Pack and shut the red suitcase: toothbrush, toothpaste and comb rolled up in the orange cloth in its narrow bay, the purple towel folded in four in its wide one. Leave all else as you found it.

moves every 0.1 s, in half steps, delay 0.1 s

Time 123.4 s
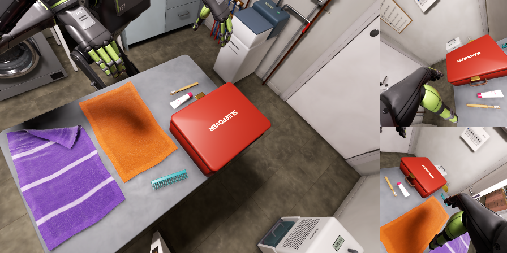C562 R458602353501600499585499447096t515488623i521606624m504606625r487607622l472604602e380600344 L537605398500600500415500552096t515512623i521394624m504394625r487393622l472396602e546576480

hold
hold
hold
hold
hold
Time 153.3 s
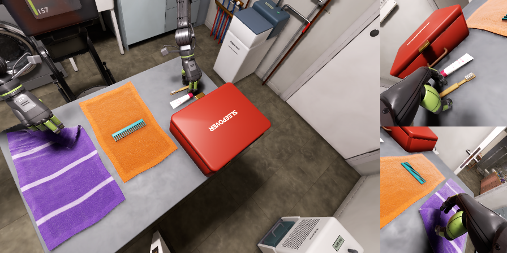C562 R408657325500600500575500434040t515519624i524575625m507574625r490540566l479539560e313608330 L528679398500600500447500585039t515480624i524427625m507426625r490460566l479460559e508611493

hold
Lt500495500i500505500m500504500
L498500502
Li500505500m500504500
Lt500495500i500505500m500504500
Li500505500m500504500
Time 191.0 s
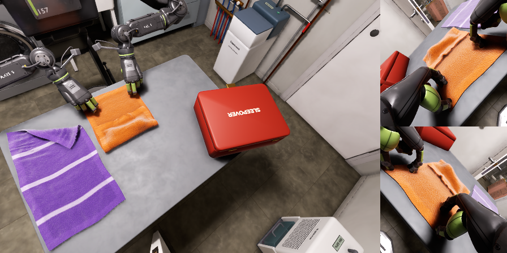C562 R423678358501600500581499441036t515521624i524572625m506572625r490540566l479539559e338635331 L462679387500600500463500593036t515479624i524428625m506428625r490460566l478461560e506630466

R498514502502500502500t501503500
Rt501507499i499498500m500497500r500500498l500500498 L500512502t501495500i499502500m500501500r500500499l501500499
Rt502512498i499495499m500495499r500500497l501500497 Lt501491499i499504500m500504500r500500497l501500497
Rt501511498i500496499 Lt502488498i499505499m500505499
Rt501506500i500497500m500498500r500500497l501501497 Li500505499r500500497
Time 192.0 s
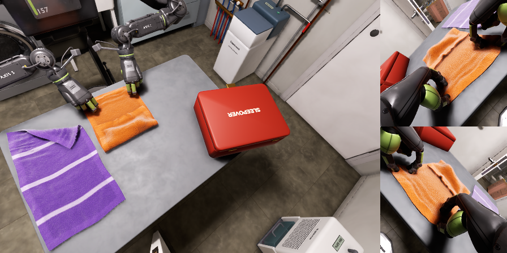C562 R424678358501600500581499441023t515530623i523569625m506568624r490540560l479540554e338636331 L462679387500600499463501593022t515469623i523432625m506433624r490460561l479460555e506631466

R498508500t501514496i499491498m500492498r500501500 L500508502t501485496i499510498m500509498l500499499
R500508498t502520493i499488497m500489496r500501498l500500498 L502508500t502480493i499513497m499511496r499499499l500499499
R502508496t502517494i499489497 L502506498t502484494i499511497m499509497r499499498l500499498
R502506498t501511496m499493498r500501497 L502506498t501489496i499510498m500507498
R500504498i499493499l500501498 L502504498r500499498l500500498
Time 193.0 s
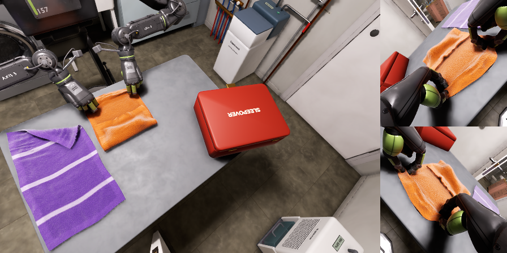C562 R425679357501600500581499442002t516542620i523559623m506559623r490543557l478542551e340636331 L462679385500600499463501593001t516457621i523441624m505442623r490457556l478458551e506631465

R504506494t502515495i499491498m500491497 L504506494t502485494i499510497m500509497
R504506492t502515494i499491497 L504506494
R504506492 L504506494i498510496
Rt501517494i499490497m499490496 L504506494t501484493i498511496m500509496
hold
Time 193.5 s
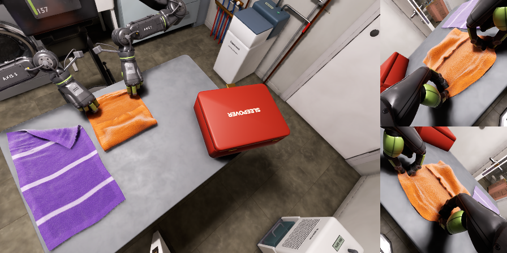C562 R426678356501600500581500441001t516542621i523558624m507558624r490543556l478542551e340635331 L463679384500600499463501593000t516458621i524442625m506443624r490457556l478458551e506630464

R500498498t501517493 L502496498
R500486498t501518492i498489496m499489495 L502484500m499509496
R500478498 L502476500t501483493
R500474500 L500472502m499510496e506482494
R498474502 L498476502
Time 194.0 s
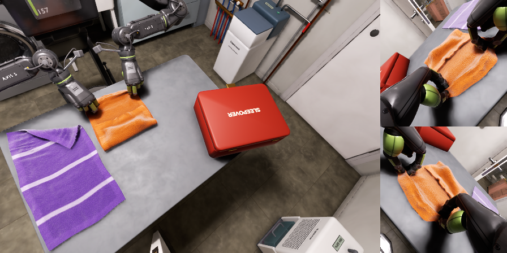C562 R427676355500600501581500441001t516542622i523558625m506557625r490543556l478542551e341634330 L464677383500600500463500593000t516458621i524442625m506443624r490457556l478458551e506629464

R498478504 L496480504i498512496
R498488502 L498486502
Lt501482493m499511495
hold
Lt501482492i497512495
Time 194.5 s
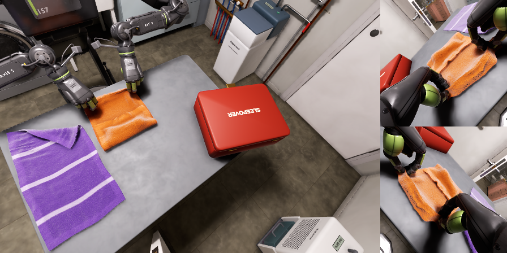C562 R427672356500600500581500441001t516542622i523558625m506557625r490543556l478542551e342633330 L464672383500600500463500593000t516458622i524442625m506443625r490457556l478458551e507627463

Lt502481492i497513495
Lm500512494
hold
R500494500500498500500 L500496500500502500500
R502486496500494500500 L502488496500508500500
R507476488498488500500 L509476488500516498500
R511462479498480500500 L515462481500526500500
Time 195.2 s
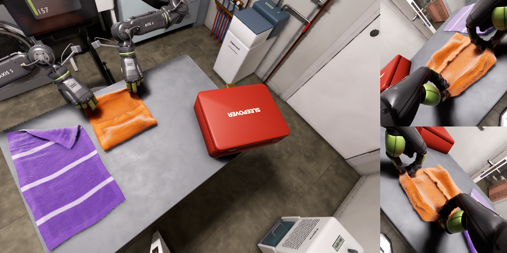C562 R427671355500600501582500443001t516542622i523558625m506557625r490543556l478542551e342632329 L464672383500600500465500594000t516457622i524441626m505443625r490457556l478458551e508626463

R515454475500474500500 L519452475500532500500
R520450471500472500500e489454481 L524448471500536500500
R522448465500476500500 L526446465500534500500
R528446457500484500500 L530446458498522500500
R537448450500492498500 L537446450498510500500
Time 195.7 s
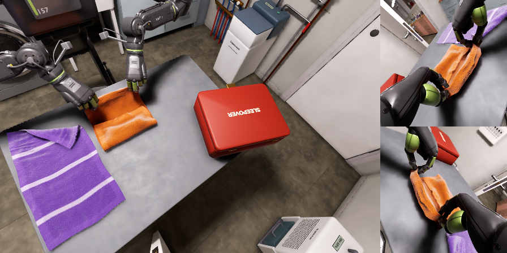C562 R432660348499600500592500462001t517542622i523559625m506557625r490543556l478542551e340622325 L470660375500600501493499600000t516457622i524441626m505443625r490457556l478458551e511616463

R543450440 L543450440
R546458432 L546458434e498476456
R550470429 L548470428e495480450
R552486429 L550484427
R552500429 L552500427
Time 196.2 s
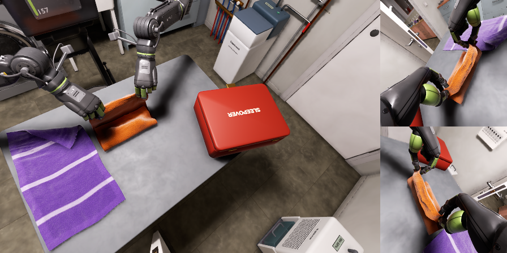C562 R444648331500600500594500465001t517542622i523559625m506557625r490543556l478542551e348616323 L482649358500600500497500600000t517457622i524441626m505443625r490457556l478458551e511610453

R550516433 L550518433
R543532440e538504504 L543534442
R535546450 L535546452
R524548463 L524550465
R515552477 L515550477
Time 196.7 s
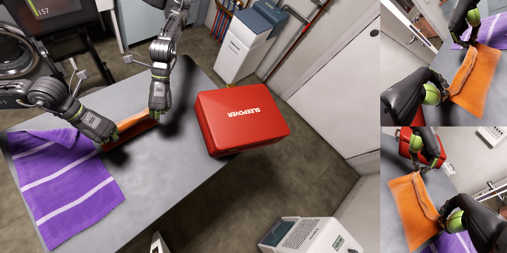C562 R456654313500600501594500465001t517542622i523559625m506557625r490543556l478542551e358616324 L494655341500600501497499600000t517457622i524441626m505443625r490457556l478458551e506612440

R511548487 L511548485
R506542492 L507542490
R504530494 L504532496
R502520498 L502518498
L500506500
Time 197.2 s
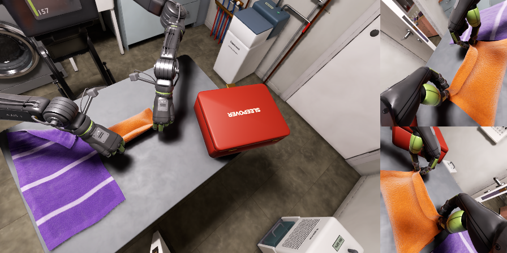C562 R459667309500600501594500465001t517542622i523559625m506557625r490543556l478542551e361622326 L498667336500600500497500600000t517457622i524441626m505443625r490457556l478458551e503618437

R498500502
L498498502
hold
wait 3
R498496502t501517493i499489496m500491495 L498496502t501483492i498513495m501510495
R498494502t500505498i500497498m500499498r500499502l501499502 L498494502t500496498i499504498m501502498r500501502l501501502
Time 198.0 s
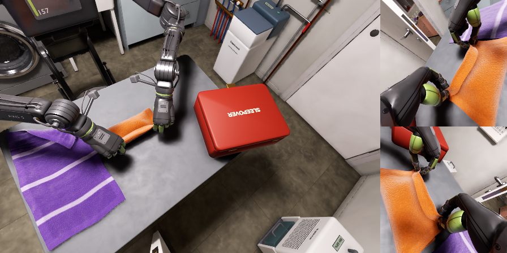C562 R460668309500600500594500465001t517542622i523559625m506557625r490543556l478542551e361622326 L498668336500600500497500600000t517457622i524441626m505443625r490457556l478458551e503619436

Rt498488501i500508500m501510500r500498506l500499503 Lt499513502i500493500m501490500r500502507l501502505
Rt498480502i500513500m500515501l500498505 L500494502t498521502i499487500m500485500r500502506
R500496502t498477502i500514500m500515501 Lt498523502i500486500m500484500l500501504
Rt499486502i500508501m500508501r500500502 Lt499514501i500491500m500491501r500500502
Rt500495500m500502500r500500502l501500502 Lt500505500i500497500m500498500r500500502l500500502
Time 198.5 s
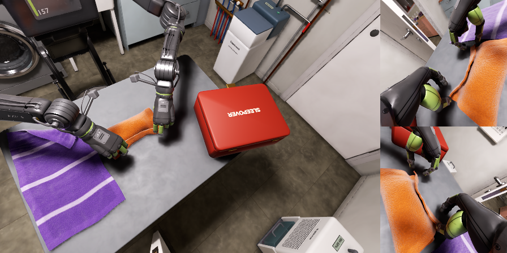C562 R460667309500600500594500465034t515523624i524572625m506572625r490541562l478540556e361622326 L498668336500600500497500600034t515477624i524429625m506428625r490459562l478461556e503618436

R498496502 Lr500500502
Rt500501500i500499500r500500502 Lt500499500r500500502l501500502
Rr500500502l500500502 L498496502r500500502
hold
R498496502 L498494502l500500501
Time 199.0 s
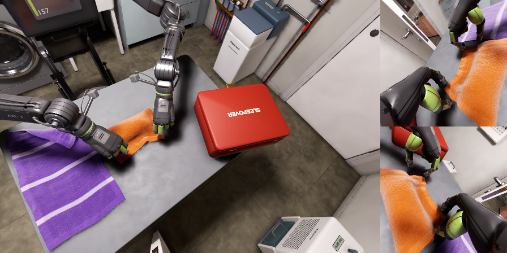C562 R460667309500600500594500465037t515521624i524572626m506573625r490541565l479539558e361622326 L498667336500600500497500600037t515479625i524427625m506428625r490459565l479461559e503618436

R498488502r500499501 L498488504
R498480508 L498480508498500500500e506486504
R495474528498500496500 L495472522492498500500
R489474550496498492500 L492466542484496497500
R484482575495498488500 L485472561474494497500
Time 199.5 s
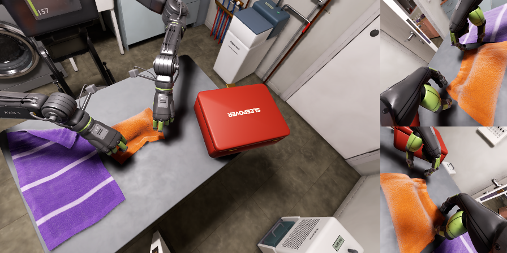C562 R459663312502600499594498465037t515521625i524572626m506573625r490540566l478539559e360621325 L497663339501600496496504600036t515479625i524427625m506428625r490459566l478461560e505616439

R479490591495496482500 L484480575468492496500
R477496599495496480500 L486488583464492496500
R477498601495496482500e470526508 L491492586464492494500
R479500601495496482500 L504500584464492494500
R479500599495496482500 L518506583464490496500
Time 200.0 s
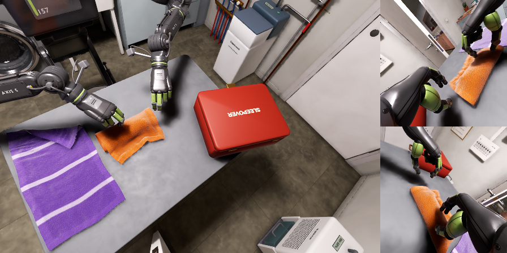C562 R454661336518598494593481469037t515521625i524572626m506573625r490540566l478540559e350627327 L495659358507594466490534593036t515479625i524427625m506428625r490459566l478461560e510621468

R479500599495496482500 L528512584466492496500
R479498595495496482500 L536514578468492496500
R482498581497498486500 L535514566474494497500e467508586
R484498567497498488500 L531514554478496497500e468510566
R487498557497498488500 L530514546480496497500
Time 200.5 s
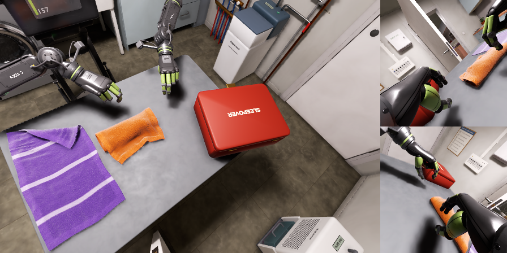C562 R450661360534594490590465473037t515521625i524572626m506573625r490540566l478540559e347638332 L503661377513580442486559579036t515479625i524427625m506428625r490459566l478461560e502625497

R487500547497498490500 L528514544482494497500
R490498534 L526512543482494495500
R493498528498498496500e506508506 L528512546482494495500
R495498518 L533516552480494497500
R496498508500500498500 L541518562474494497500
